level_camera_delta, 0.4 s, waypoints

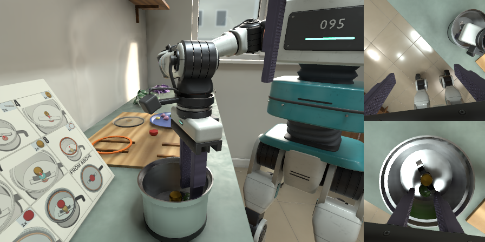R 23 274 346, 0 100 0, -36 0 93, 42. L 185 33 265, 0 100 0, -75 0 66, 128. Base. Camera 334, 0 33 94, 100 -1 0

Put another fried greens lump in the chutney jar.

R494442509501500499500 B500500500
